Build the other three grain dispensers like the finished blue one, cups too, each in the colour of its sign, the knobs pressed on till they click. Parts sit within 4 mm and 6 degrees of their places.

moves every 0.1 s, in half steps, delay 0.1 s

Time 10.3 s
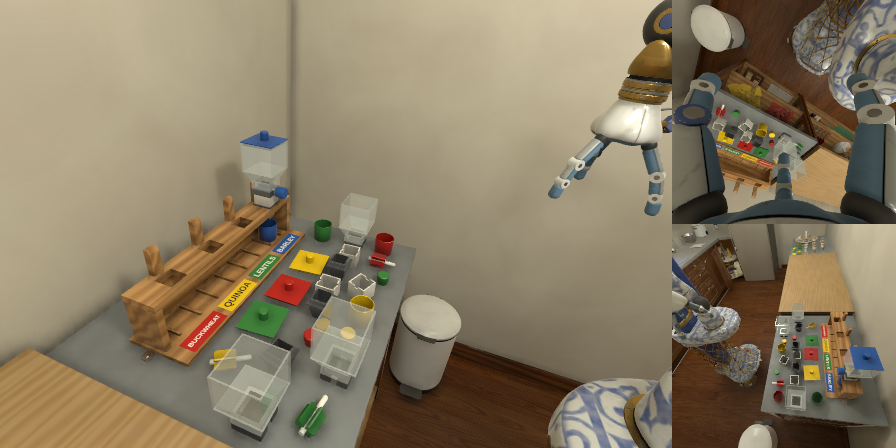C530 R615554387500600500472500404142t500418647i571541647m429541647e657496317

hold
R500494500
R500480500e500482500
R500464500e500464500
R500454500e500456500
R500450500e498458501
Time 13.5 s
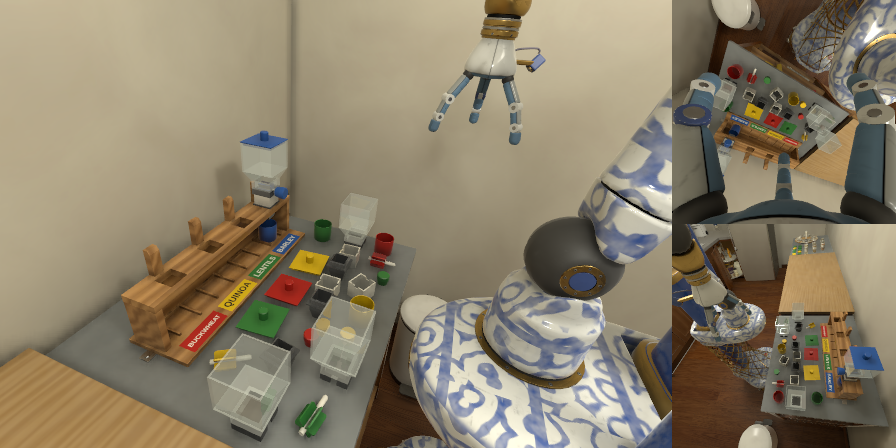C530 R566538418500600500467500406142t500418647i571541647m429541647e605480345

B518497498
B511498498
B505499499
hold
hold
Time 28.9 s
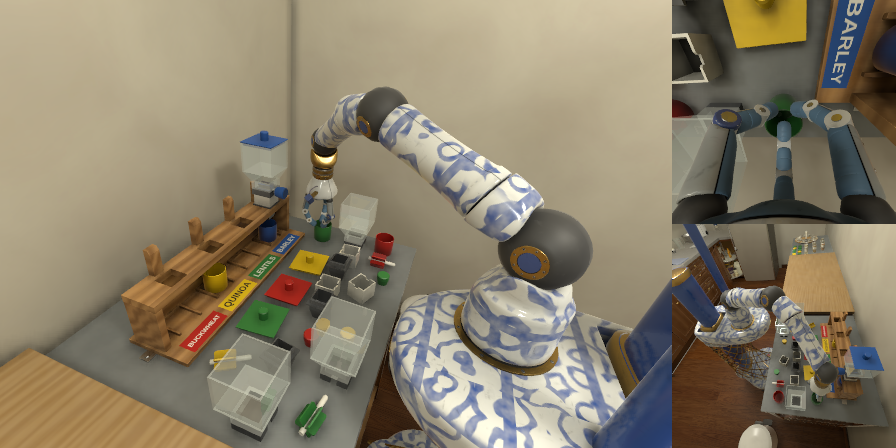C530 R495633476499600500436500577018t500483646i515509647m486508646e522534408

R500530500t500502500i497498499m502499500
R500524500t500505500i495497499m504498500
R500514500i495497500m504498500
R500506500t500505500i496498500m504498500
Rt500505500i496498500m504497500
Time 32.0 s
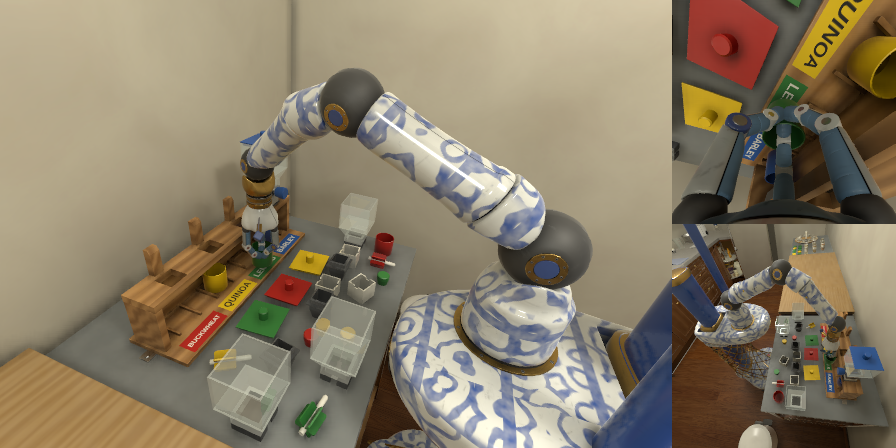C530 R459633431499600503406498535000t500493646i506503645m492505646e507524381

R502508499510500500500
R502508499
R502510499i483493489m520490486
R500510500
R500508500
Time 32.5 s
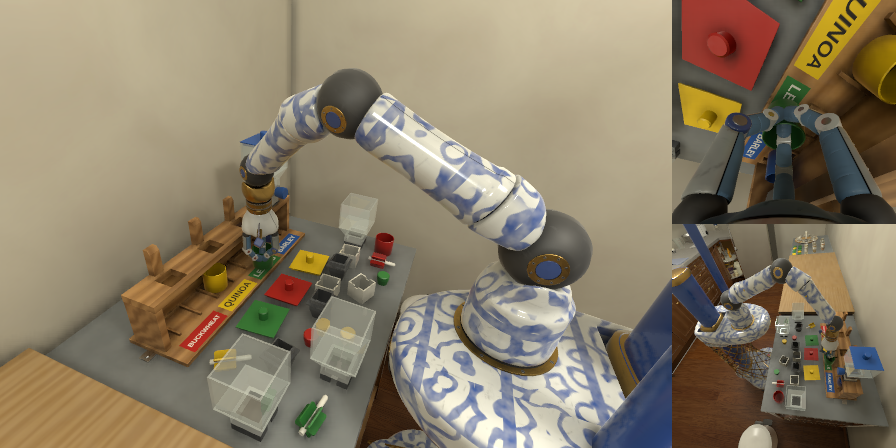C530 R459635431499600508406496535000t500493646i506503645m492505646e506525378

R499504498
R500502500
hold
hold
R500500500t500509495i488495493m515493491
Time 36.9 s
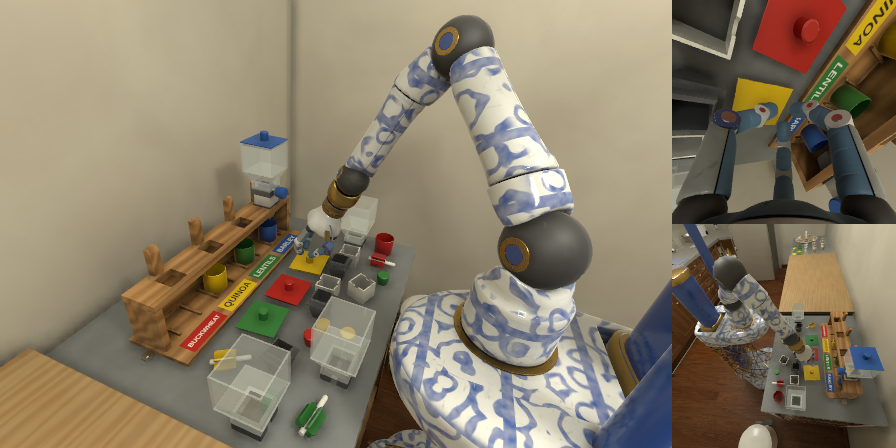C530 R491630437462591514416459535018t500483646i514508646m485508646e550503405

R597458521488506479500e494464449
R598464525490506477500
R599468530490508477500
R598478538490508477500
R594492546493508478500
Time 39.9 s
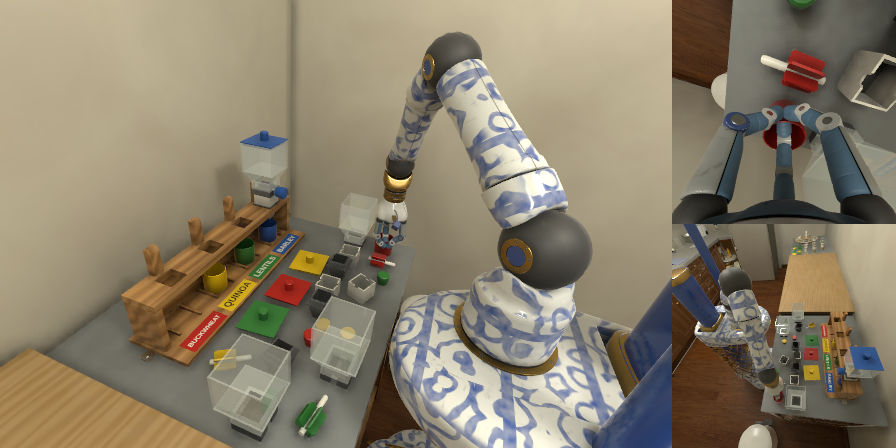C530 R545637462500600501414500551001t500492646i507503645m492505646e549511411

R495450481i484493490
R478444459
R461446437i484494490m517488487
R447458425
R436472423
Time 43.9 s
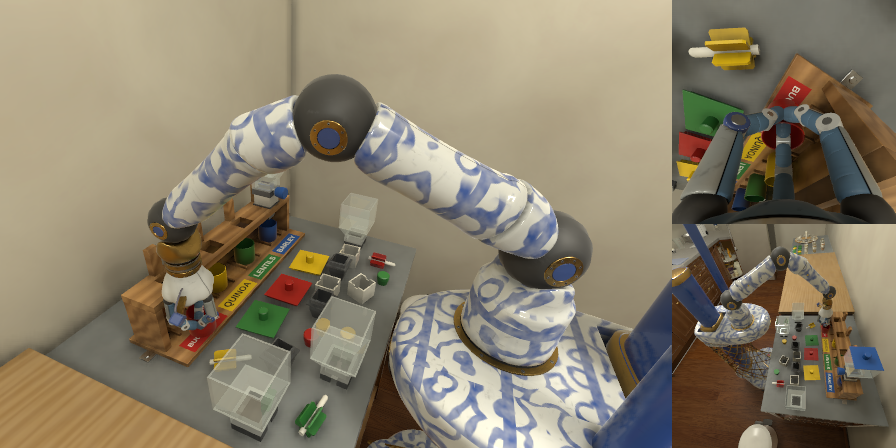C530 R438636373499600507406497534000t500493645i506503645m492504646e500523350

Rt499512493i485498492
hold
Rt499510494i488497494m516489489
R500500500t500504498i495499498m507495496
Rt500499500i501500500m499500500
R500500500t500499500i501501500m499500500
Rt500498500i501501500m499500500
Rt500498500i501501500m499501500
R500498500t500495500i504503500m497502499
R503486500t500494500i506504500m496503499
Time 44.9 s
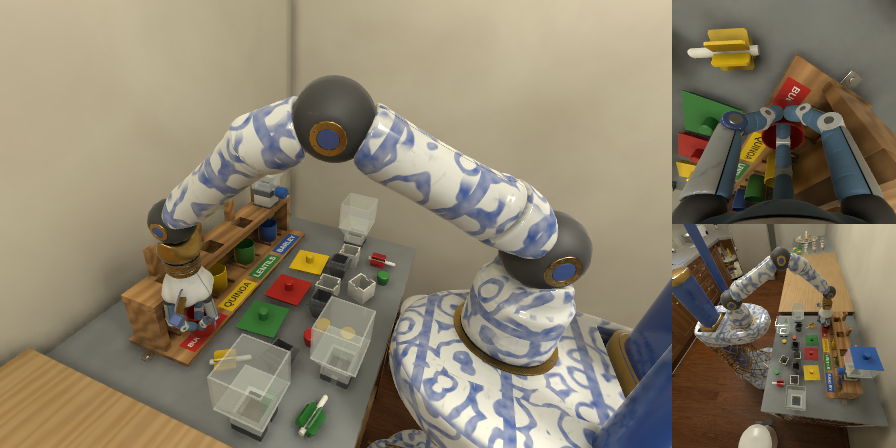C530 R438636373499600507406497534005t500490645i508504645m489505647e500524350

R506472501t500495501i505503501m497503500
R518470501497500510500i504502501
R534476502493500520500i502501501
R546496505498500527500
R549520508506500528500t500499500
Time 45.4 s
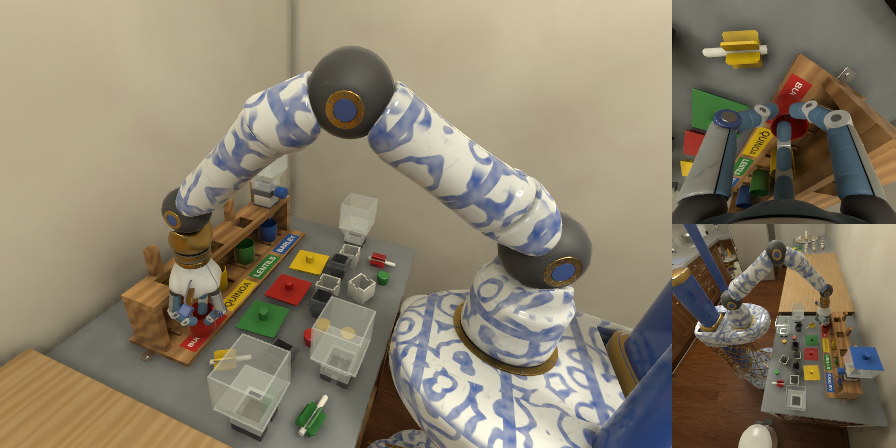C530 R442630373491600504406491534017t500484646i514508646m486508646e506514352

R536536507509500528500
R523544510509500528500
R509538508510500525500
R495530504508500524500
R481518505507500522500
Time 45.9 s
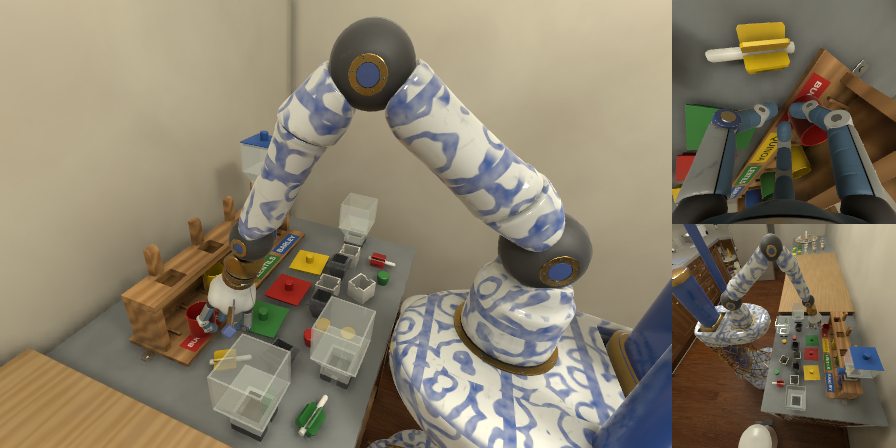C530 R449639375466593512412464532017t500483646i514508646m486508646e510510356

R470508510506500518500
R465502514504500512500
R461500515503500508500
R461500515
R463500514
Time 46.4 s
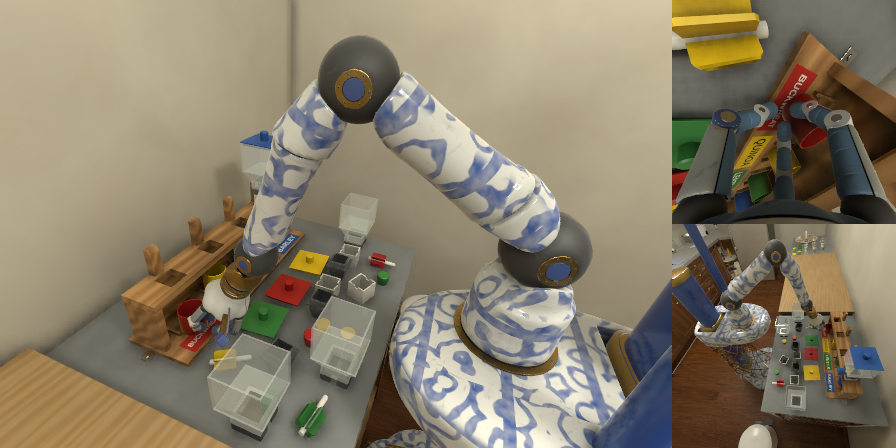C530 R441641378453587517419450530017t500483646i514508646m486508646e506514358

R469498512
R478498507
R485500504
R490500503
hold
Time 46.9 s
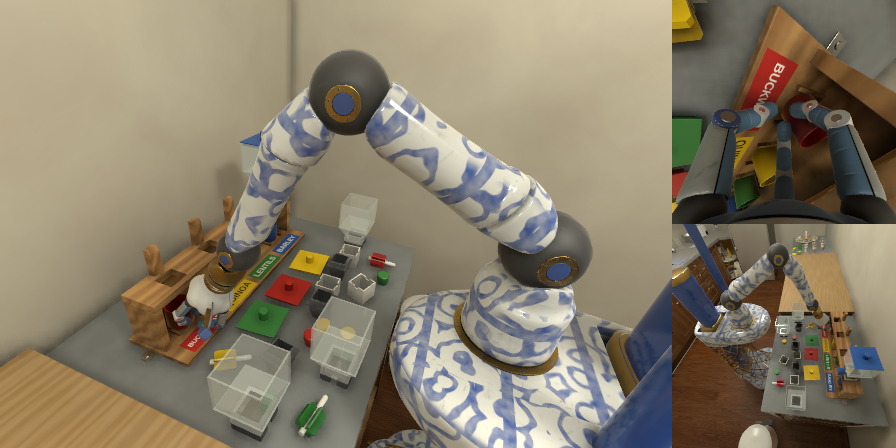C530 R433641381453587517419450530017t500483646i514508646m486508646e504518358

R498498501
hold
hold
R510498497
R522496493
R536492487
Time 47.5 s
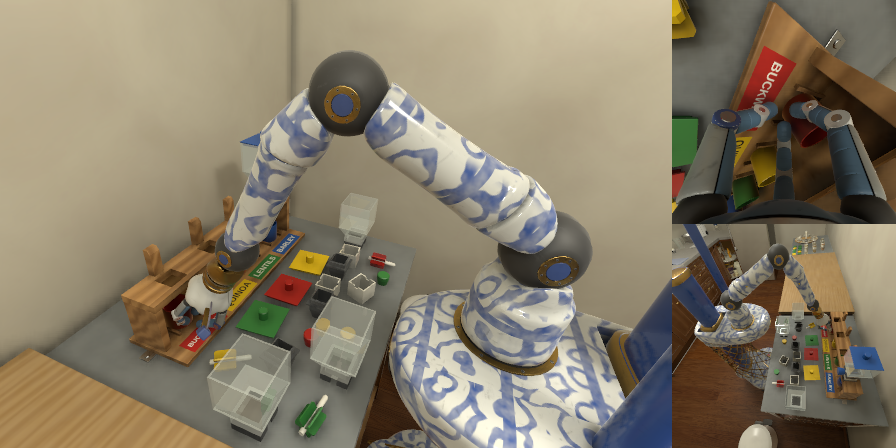C530 R434641381453586517419450530017t500483646i514508646m486508646e504517358

R543486484
R542468485499498496500t500504499i495497498m504497498
R537452489500494490500t500501500i500500501m501500500
R540440489500490480500t500504498i495497497m505497497
R547436489498486471500t500499501i502501501m499501501
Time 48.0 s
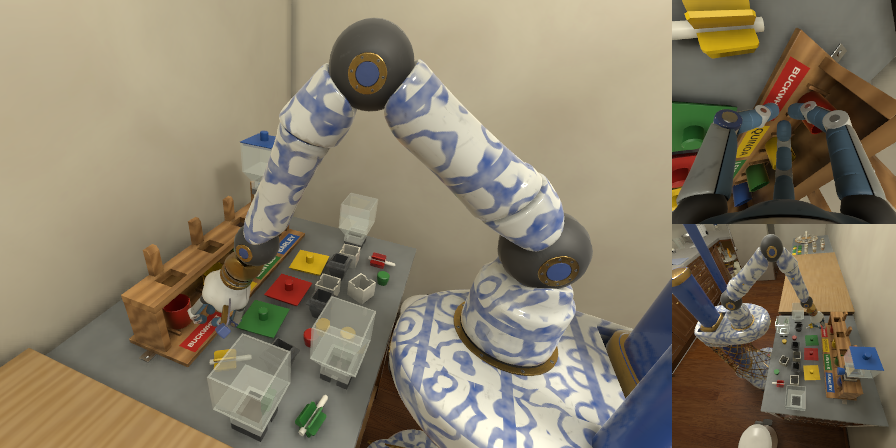C530 R444634377455588516417452528013t500485646i512507646m488507645e511508357

R560450486497482470500
R572468482497480470500
R581488480496480468500
R581502478493482468500e518486497
R577512479492482471500
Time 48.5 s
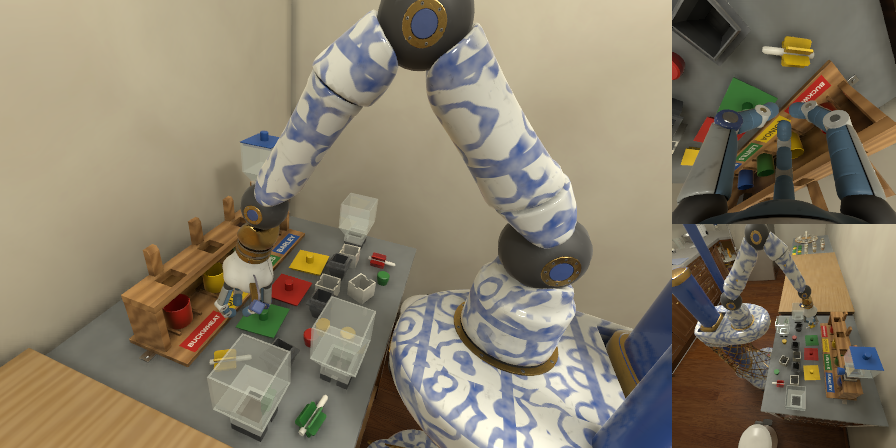C530 R462623372478597508404477513015t500484647i514508647m487508646e522497353

R570516479493482475500
R561518481494486479500
R552518482496492485500
R537514486498496491500
R525510490499498496500
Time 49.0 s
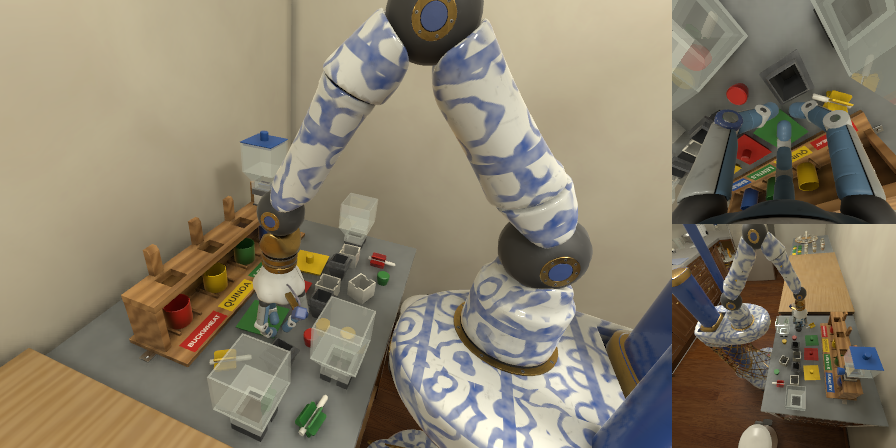C530 R481628367497600500400497501016t500484647i514508647m487508646e524496354

hold
hold
R500500500
hold
hold
R500508500
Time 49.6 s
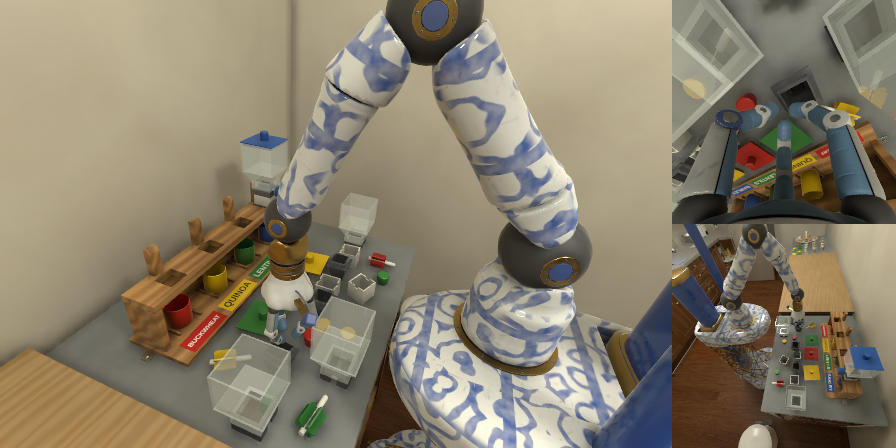C530 R485629365499600500400499500016t500484647i514508647m487508646e524496354

R499518498499500498500
R499524498
R500526500t500503500i498499500m501499501
R500520500t500506500i496498500m503498501
R500514500i496498500m504497500
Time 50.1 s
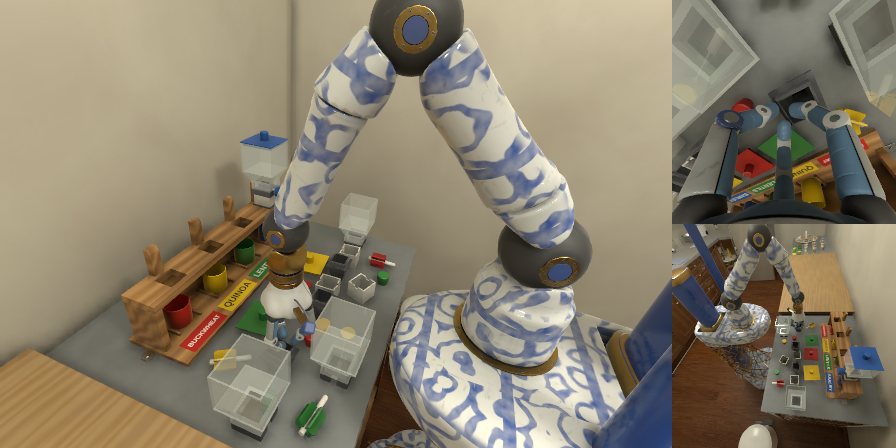C530 R485635365500600499400500500014t500486647i513507647m487508647e520499355

R500506500t500506500i495497500m505497500
Rt500501500i495497500m505497500
Ri500500499m505497500
Ri500500499m505497500
Rt500508497i491495495m507498496
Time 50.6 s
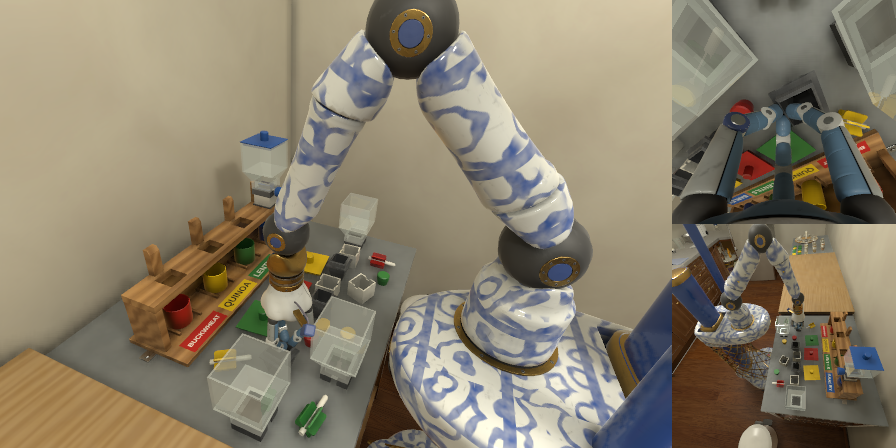C530 R484635365500600500400500500004t500490647i510506647m493503647e519500355

Rt500513494i483490491m513494491
Rt500516491i478488486m518491486
R500500500
R500492500
R498480501m517491488
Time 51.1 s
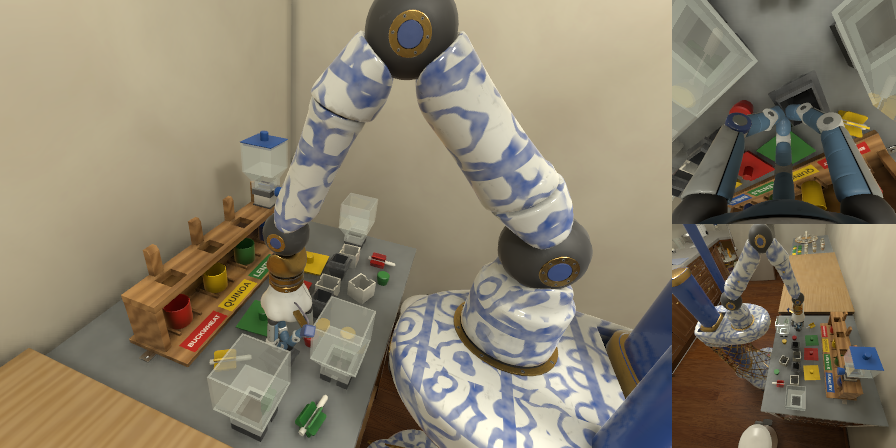C530 R484636365500600499400500500000t500493646i509505647m494502646e519500355

R488464507
R471452515
R446448524
R428446531
R420444534
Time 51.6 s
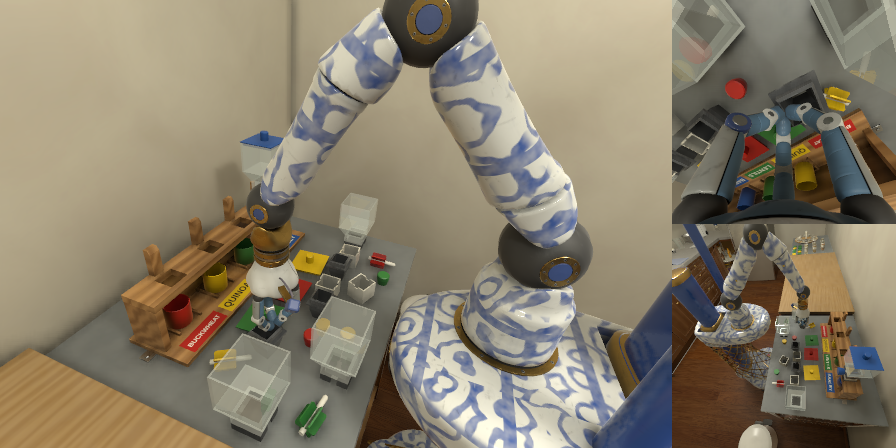C530 R476624369500600499400500500000t500493646i509505647m494502646e523496355

R417444534500498500500
R416446532498492501500
R418446531500486503500
R416446532500484503500
R415448530497484502500
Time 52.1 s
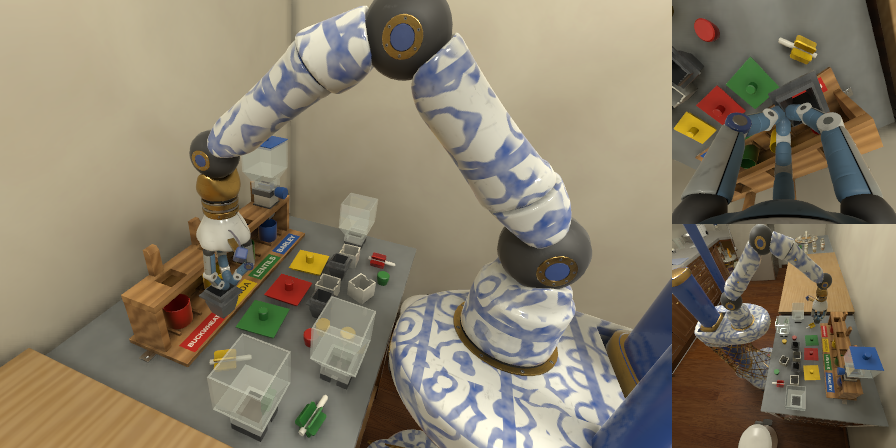C530 R452608378500600499400500493000t500493646i509505647m494502646e519500358

R413456534497486502500
R413464537500490503500
R420478537500494503500
R432492533
R454504523
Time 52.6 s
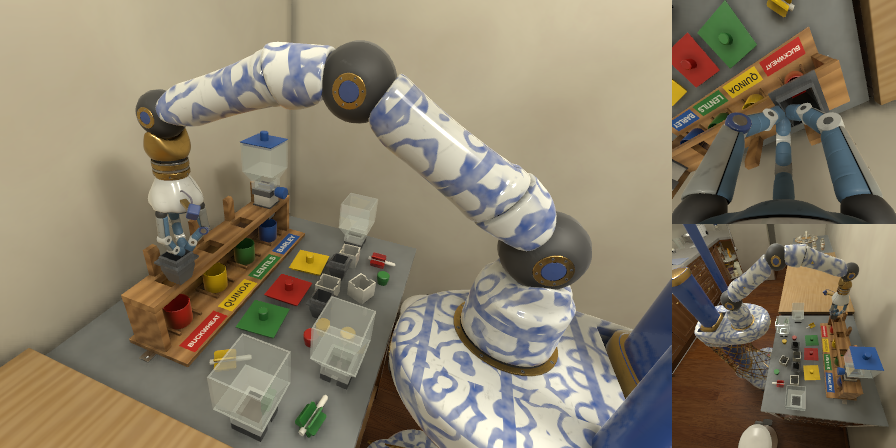C530 R430599388499600497402499483000t500493646i509505647m494502646e507515366

R477512513
R492508506
hold
hold
hold
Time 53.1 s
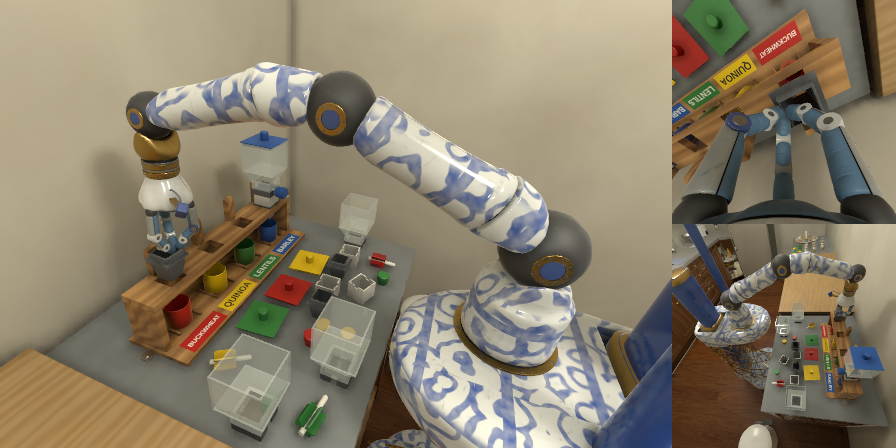C530 R425601390499600497402498483000t500493646i509505647m494502646e502524368

R496510501502498499500
R493522501503494498500
R494532502
R498536501
R500538500
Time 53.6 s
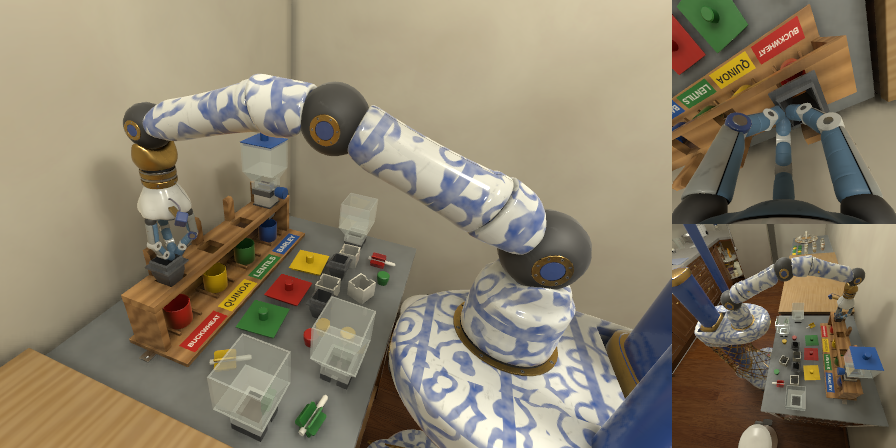C530 R424606391500600498402499480000t500493646i509505647m494502646e501528368

R500536500
R500526500
R500516500
hold
hold
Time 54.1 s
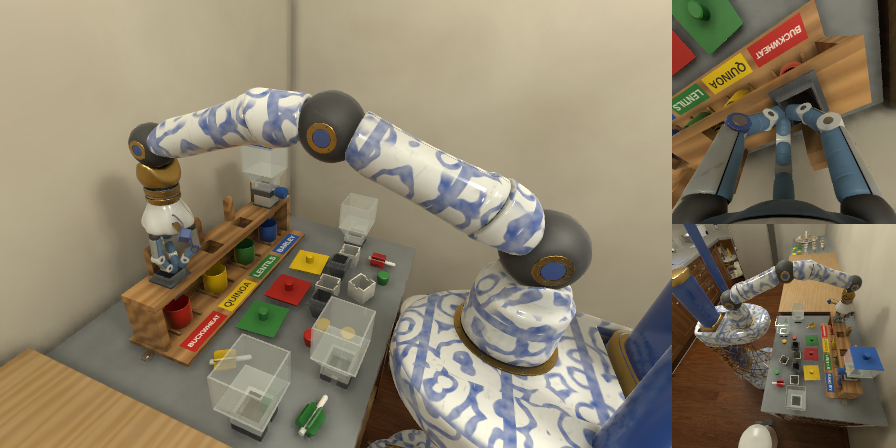C530 R424613391500600498402499480000t500493646i509505647m494502646e500531369

hold
Rt500507496i489494494m509495494
Rt500499500i499500500m501500500
Ri501500500m499501500
Rt500499500i501501500m499501500
R500500500t500499499i501501499m499501499
R500498500t500498499i502501499m498502499
R500488500t500494500i504503499m494504500
R503476500t500494501m494505501
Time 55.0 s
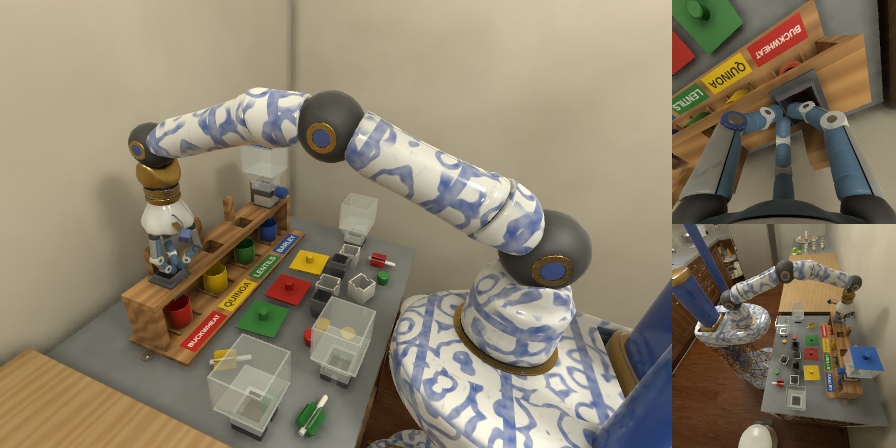C530 R424613391500600498402499480007t500489646i512506647m491504645e500531369

R511468501500498500500i501501500m496503501
R524466502500496500500
R550478502500490500500
R572494502500480500500
R582508502500472500500e546428495
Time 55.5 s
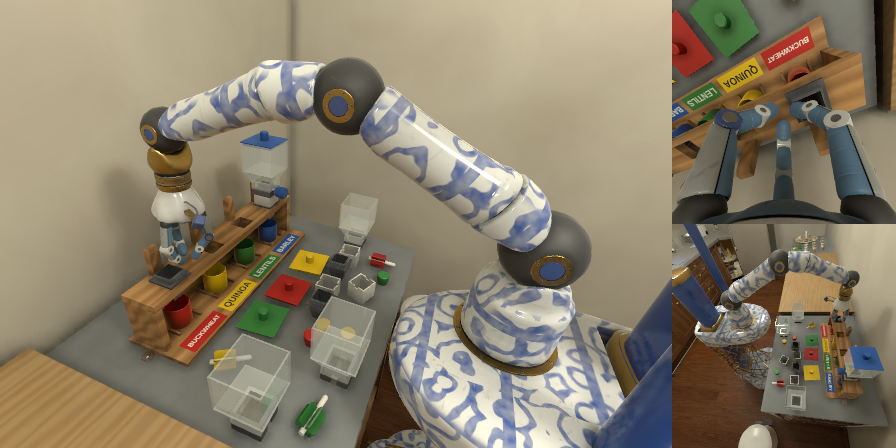C530 R432606391499600498403499474016t500484647i514508646m487507646e505520368

R584516504500466500500
R582522505500464497500
R582526505500464497500
R581528503500464500500
R581528503500464500500
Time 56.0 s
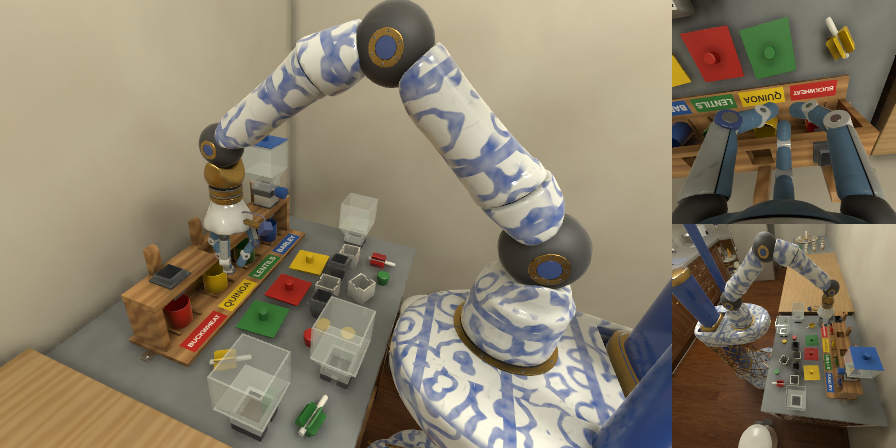C530 R455612392499600499417498444016t500484647i514508646m487507646e517504369

R579530504502462499500
R578530506502464499500
R578532503502464499500
R578532503500464497500
R575532503499466498500
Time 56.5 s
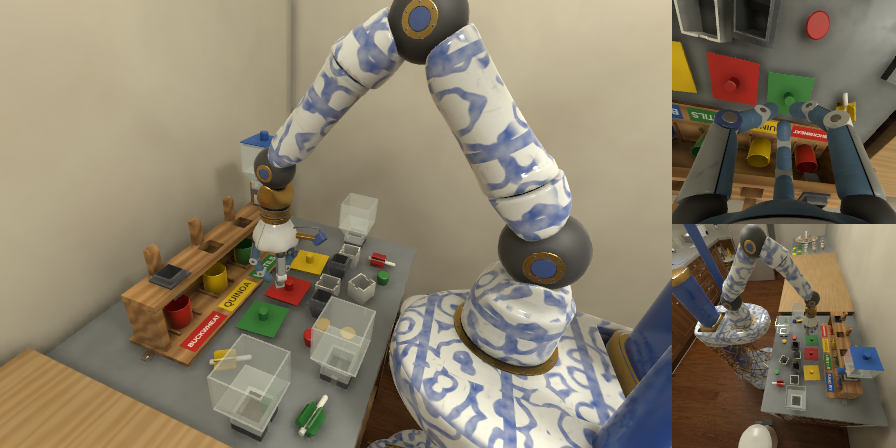C530 R477621393499600500442499419016t500484647i514508646m487507646e527497372

R574530504500468500500
R568526503500476500500
R560524502500486500500
R542518503502494499500
R528510501500498497500
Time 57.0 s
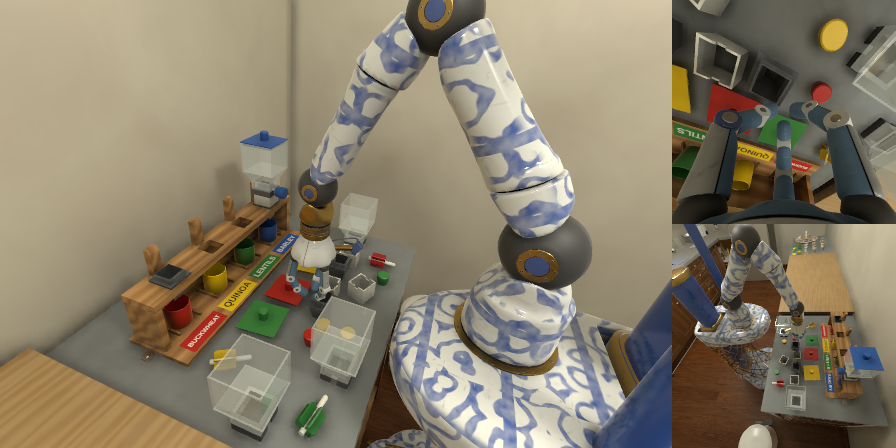C530 R495628394499600500462499408016t500484647i514508646m487507646e533495377

R514504499
R504502502500500500500
hold
hold
R500506500
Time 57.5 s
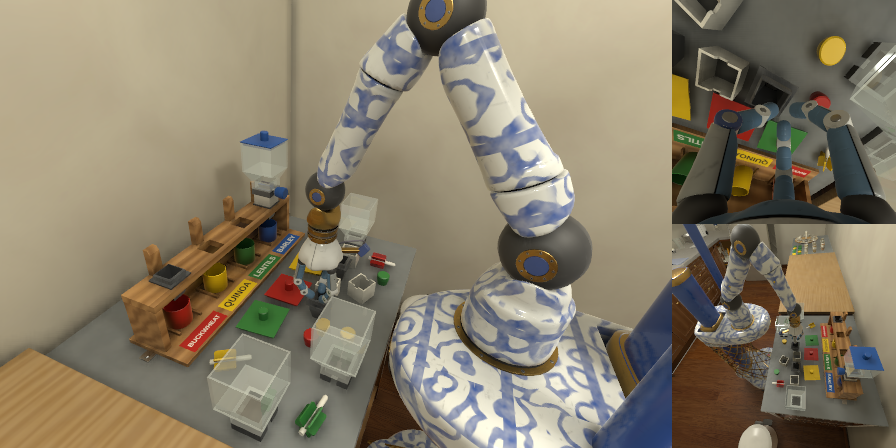C530 R498629394500600500462500407016t500484647i514508646m487507646e533495378

R500516500
R500524500
R500526500t500503500i498499500m502499500
R500522500t500505500i496498500m504498500
R498512501t500505500i496498500
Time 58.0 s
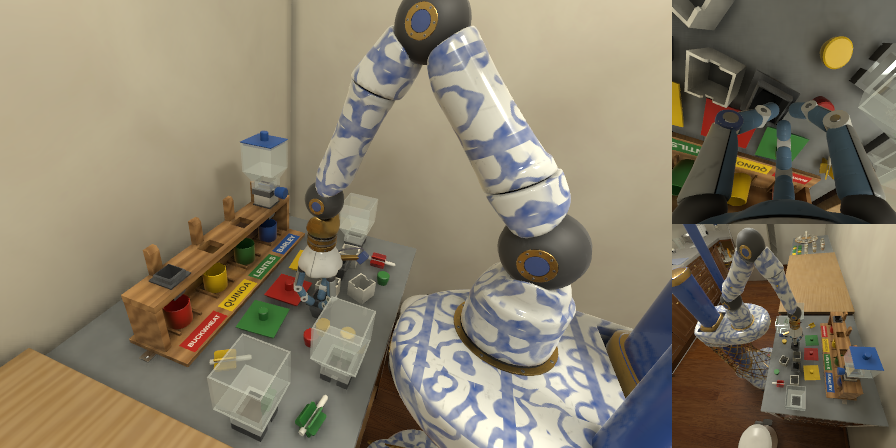C530 R498635394500600500462500407013t500485647i513507647m487507646e530498380

R500506500t500505500i496498500m504498500
Rt500505500i496498500m504498500
Rt500500499i496497500m499500500
Rt500499499i496497500
Ri496497500
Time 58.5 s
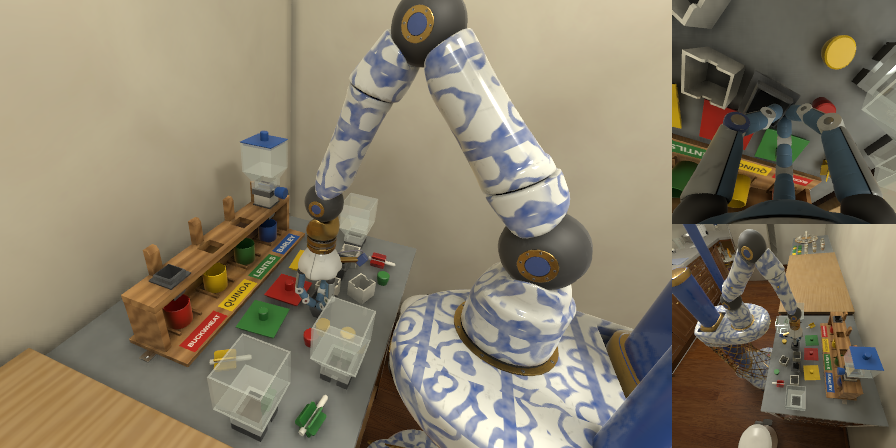C530 R498636394500600500462500407005t500489647i508505647m491506647e529499380

Rt500502499i500499499m501499499
Rt500508497i494496496m509495496
R501500502t500514493i488492491m515492491
R500490500t500516492i484489488m518490489
R497478500t500515492m516490489
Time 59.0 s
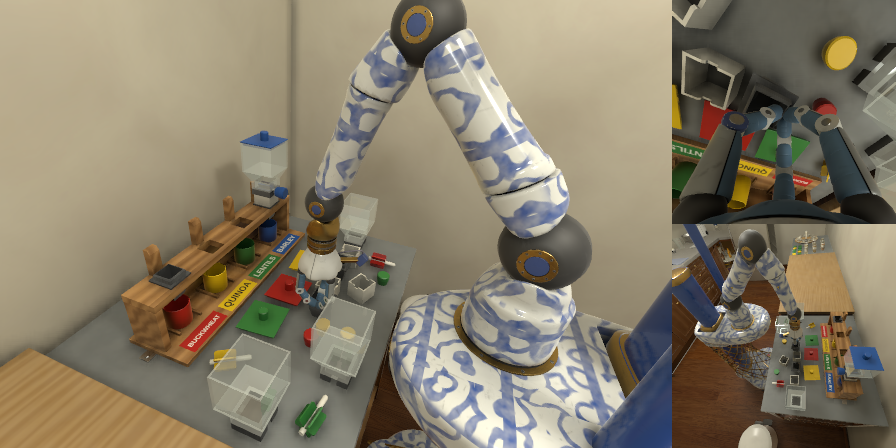C530 R498636394500600500462500407000t500490646i505504645m493504645e529499380

R484464505
R463454511
R437450516
R417448521
R409448522502498499500e480510490
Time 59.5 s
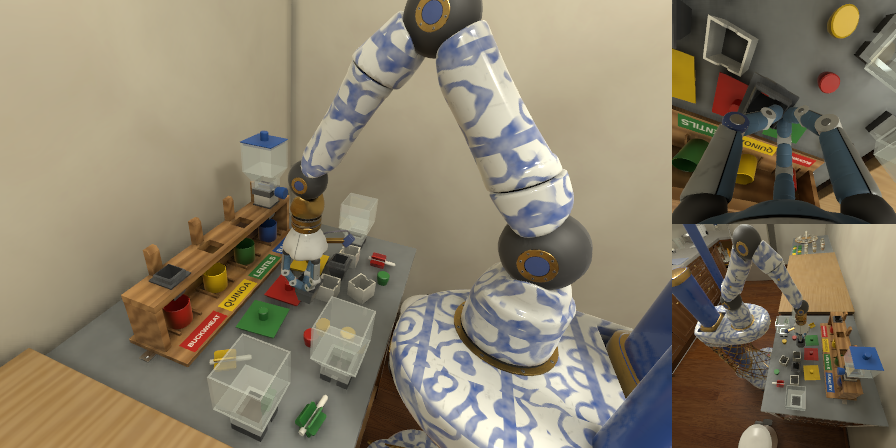C530 R487624397500600500462500407000t500490646i505504645m493504645e532495378

R406448522e473516491
R407446521
R409446520501498502500
R409446517503496500500
R408446518
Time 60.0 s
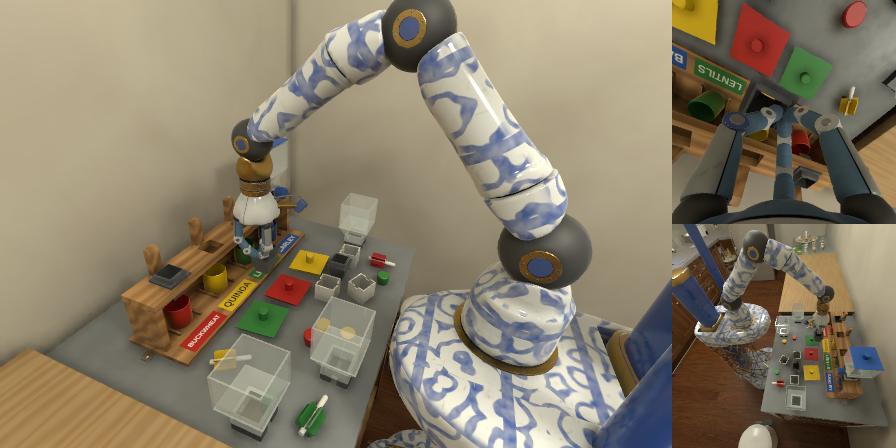C530 R462609403501600501464501407000t500490646i505504645m493504645e525500377

R405450518
R405458521501498502500
R411474518
R424490516
R449506512
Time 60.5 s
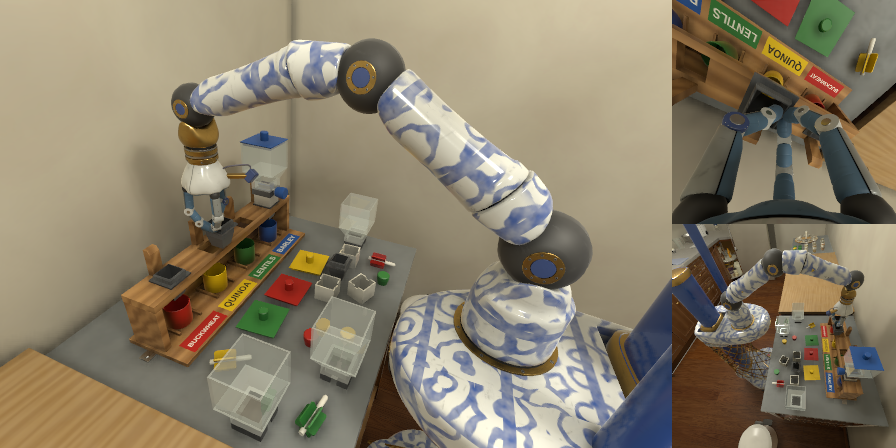C530 R437598407501600501466502406000t500490646i505504645m493504645e512515379

R472514506
R490510503
hold
hold
hold
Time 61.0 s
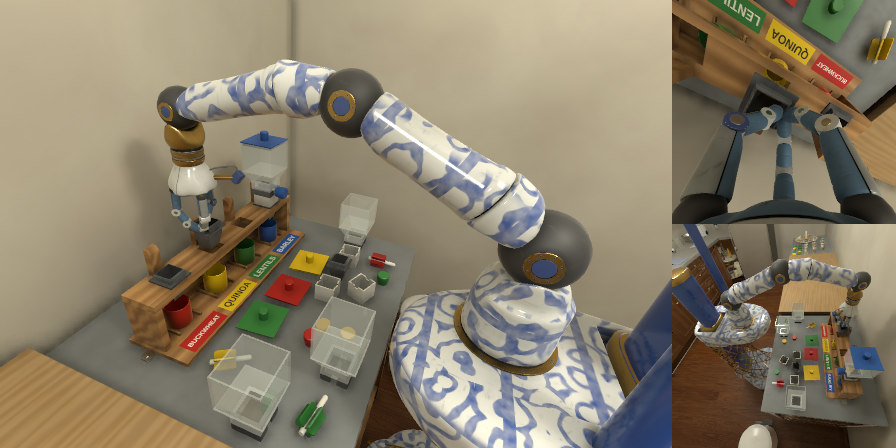C530 R431600409501600502466502406000t500490646i505504645m493504645e506525380

hold
R501510502498498501500
R503522500497498500500
R503530500497498500500
R500536500
R500538500
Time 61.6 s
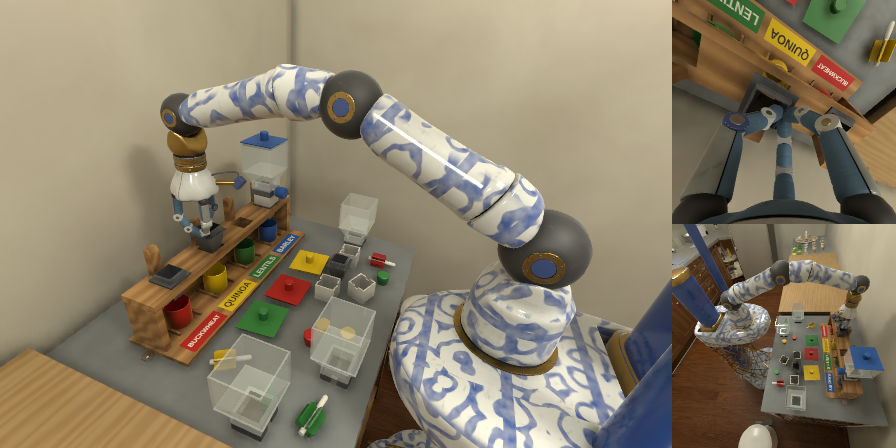C530 R432605409500600500467500406000t500490646i505504645m493504645e506526381

R500536500
R500526500
R502516499
hold
R500500500
